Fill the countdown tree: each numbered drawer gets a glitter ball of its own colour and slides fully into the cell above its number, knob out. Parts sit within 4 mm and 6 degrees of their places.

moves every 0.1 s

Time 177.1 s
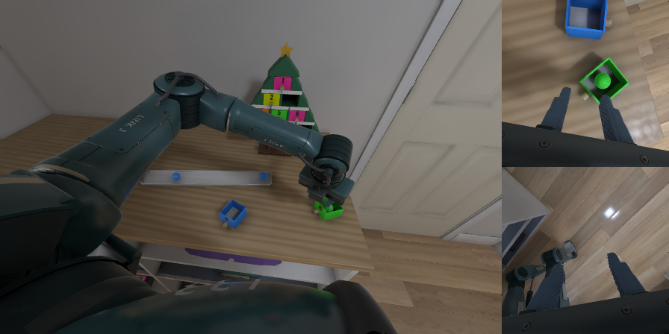C543 R618600234500600500576500435060e608503172 L547611330524594525573500431040e465541334 E526543

L487501494510545488500
L489504493507540488500
L491507494505529491500e465504501
L495507496503518494500
L498506498501509497500
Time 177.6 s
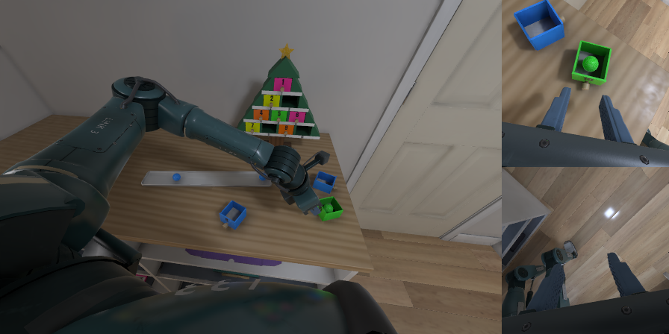C543 R618601234500600500576500435060e608504172 L542615327551585514526500403040e445544336 E526543

hold
hold
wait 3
L501499501
hold
hold
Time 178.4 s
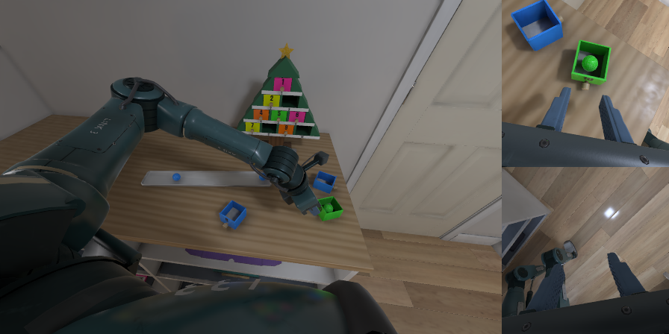C543 R618601234500600500576500435060e608504172 L542615327552585513525500403040e444544336 E526543

hold
L504508501500500500486
L508517502
L511524503499500501500
L512524503
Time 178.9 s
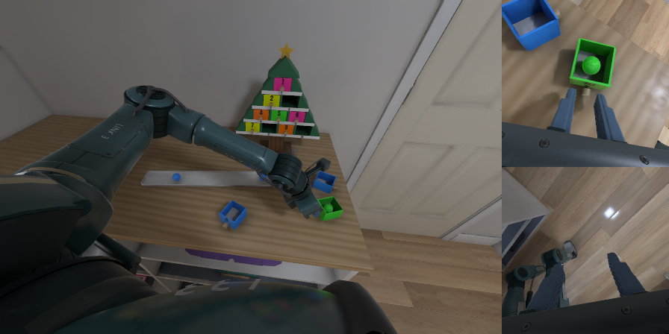C543 R618601234500600500576500435060e608504172 L546622328551585513525500403026e448548336 E526543

L509518502
L505510501
hold
L500501500
hold
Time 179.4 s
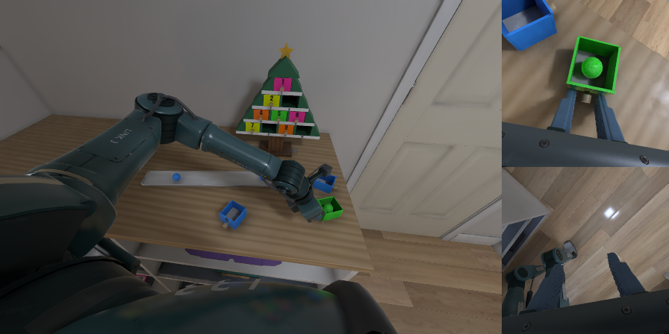C543 R618601234500600500576500435060e608504172 L548626328551585513525500403026e451551336 E526543

L500500500500499500483
hold
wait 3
L500500500500500500496
hold
hold
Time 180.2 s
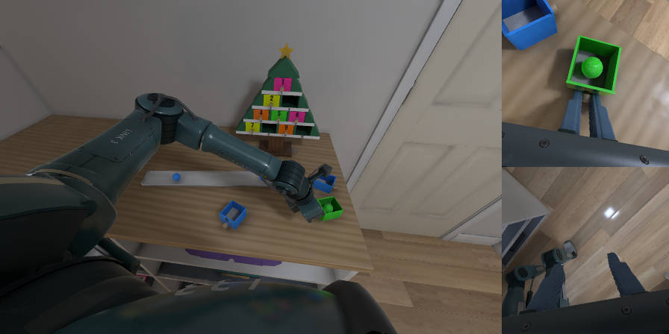C543 R618601234500600500576500435060e608504172 L548626328551585513526500403012e451551336 E526543

L500490504501497500500
L500480510501492500500
L499471521500482500500
L498468531500472500500
L498465542500465499500
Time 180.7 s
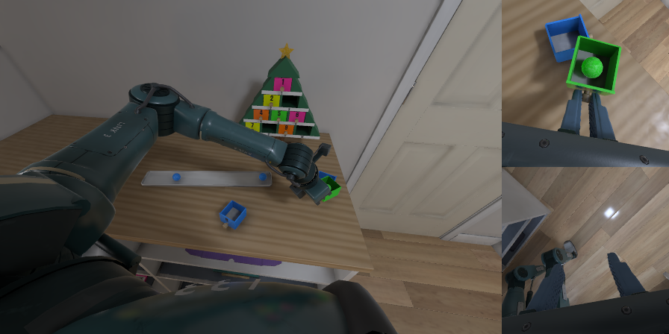C543 R618601234500600500576500435060e608504172 L547613339544585529554500416012e451547336 E526543

L497466547500462499500
L496470551500461500500
L496477552501462500500
L497484556501464500500
L498491556500468500500
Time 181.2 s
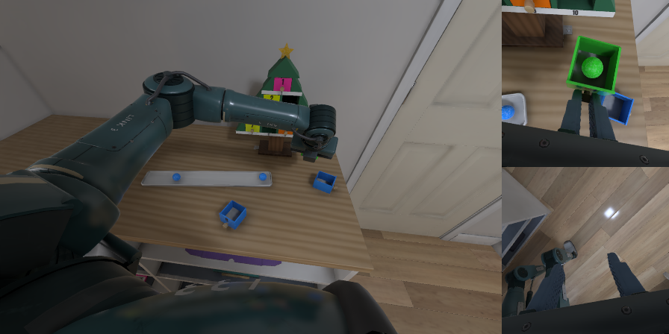C543 R618601234500600500576500435060e608504172 L545601367516585550595500470012e461542335 E526543

L498496545500478500500
L499500530501487500500
L500501515501494500500
hold
hold
hold
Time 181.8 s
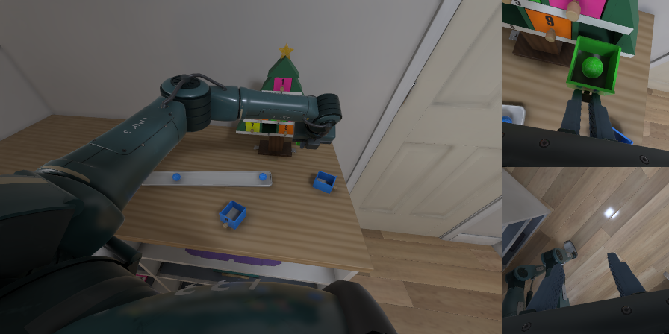C543 R618601234500600500576500435060e608504172 L545601378506585553599500488012e468542334 E526543

hold
L500500502
L500500505
L501500506
L501501505
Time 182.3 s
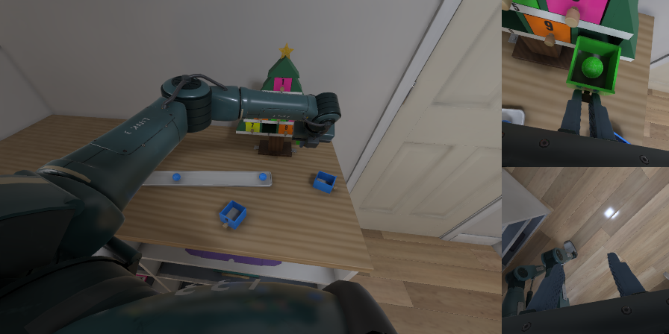C543 R618601234500600500576500435060e608504172 L545601380506585553599500488012e469543334 E526543

L501501505
L500500506
L500499505500501500500
L501500504
L501500503
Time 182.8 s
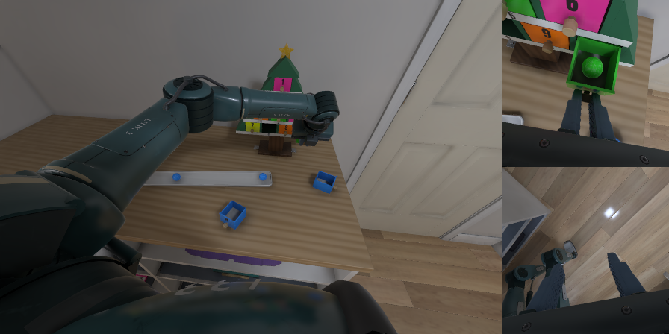C543 R618601234500600500576500435060e608504172 L545601383507585553599500487012e469543333 E526543

hold
hold
L501500506
L501500513500500499500
L502500520
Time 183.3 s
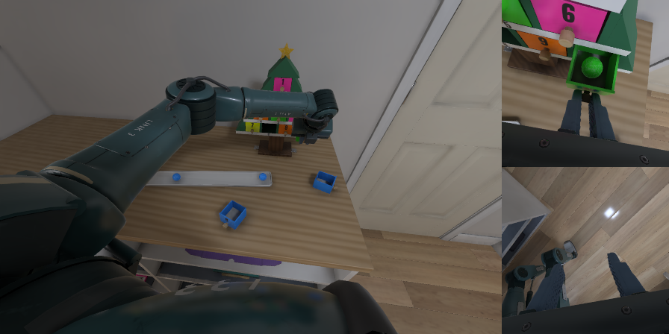C543 R618601234500600500576500435060e608504172 L545601387507585552599500487012e471544333 E526543

L503500524
L504500523
L503501519500499500510
L502500513501499500508
L501500509
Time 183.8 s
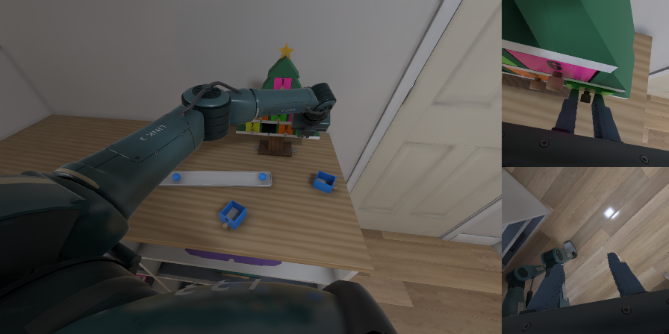C543 R618601234500600500576500435060e608504172 L547601396507585553599500488020e478546331 E526543

hold
hold
L500499501500500500500
hold
hold
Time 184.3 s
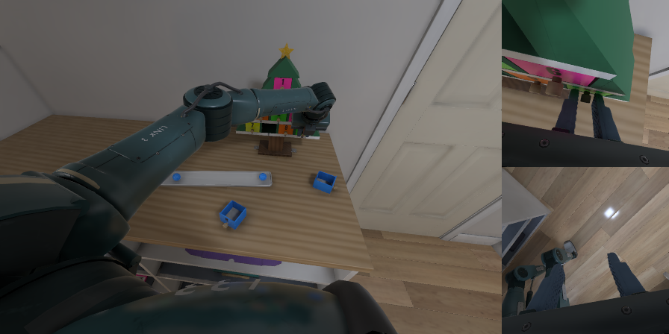C543 R618601234500600500576500435060e608504172 L547601397507585553599500488020e478546331 E526543

hold
L499500494
L498498486
L497490479
L497479477500500501515
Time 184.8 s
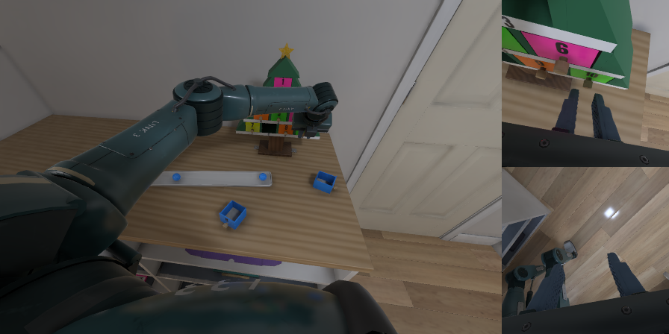C543 R618601234500600500576500435060e608504172 L546598391507585553599500488020e474544332 E526543

L497465481
L498457486
L499464491
L500476494
L499490498
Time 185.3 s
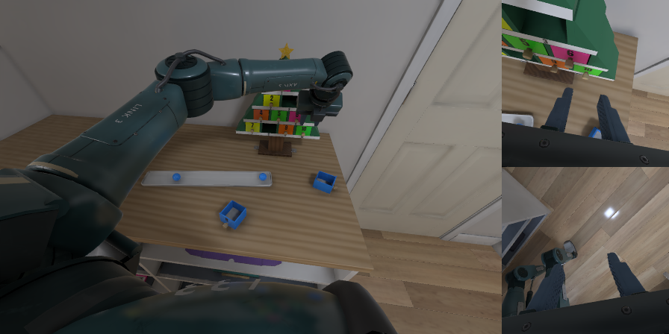C543 R618601234500600500576500435060e608504172 L545581385506585553599500488035e470534333 E526543

hold
L500500500
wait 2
B501498501
B501494502
B502490503
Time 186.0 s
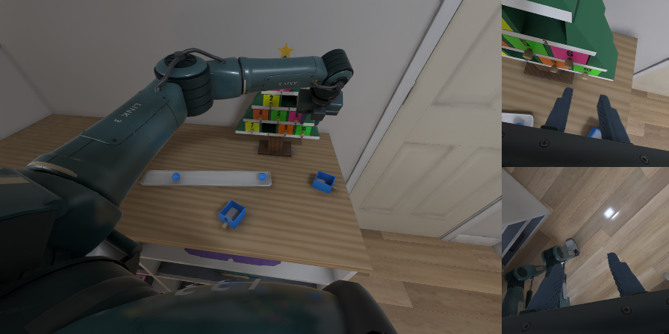C543 R618600234500600500576500435060e608504172 L545581385506585553599500488035e470534333 E526543

B503486504
B505483505
B506479506
B507476507
B507473508
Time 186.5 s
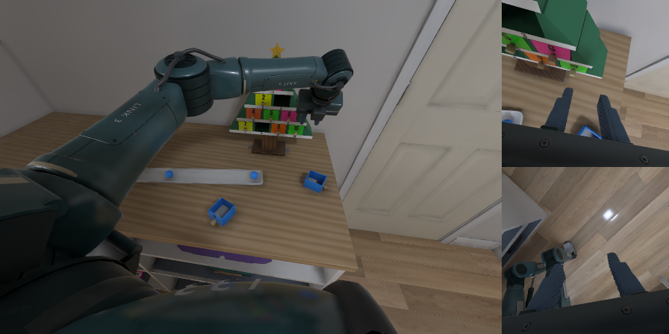C543 R618601234500600500576500435060e606504172 L545581385506585553599500488035e469534333 E526543

B508469509
B508467510
B509466511
B509464511
B510462511
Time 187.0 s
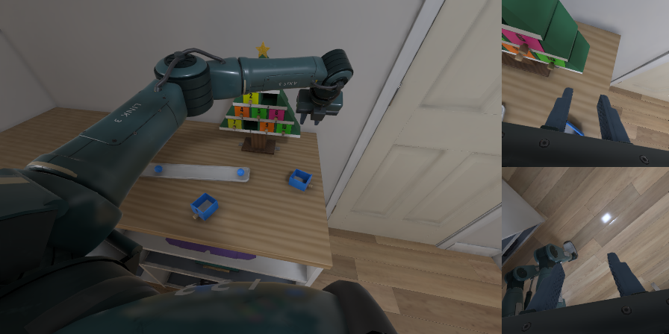C543 R618600234500600500576500435060e606504172 L545581385506585553599500488035e469534333 E526543

B510461511
B510461512
B510462512
B510462512
B510463511
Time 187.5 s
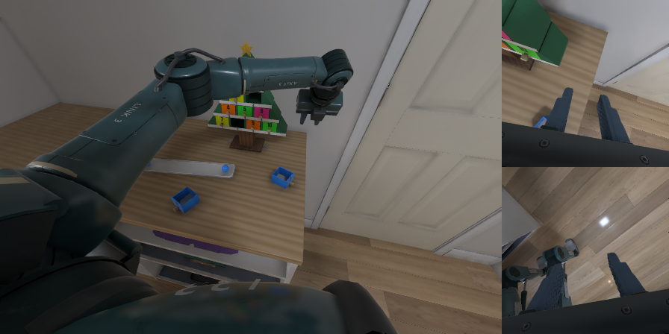C543 R618601234500600500576500435060e606504172 L545581385506585553599500488035e469534333 E526543

B510463511
B509466510
B508468509
B508470509
B507472509
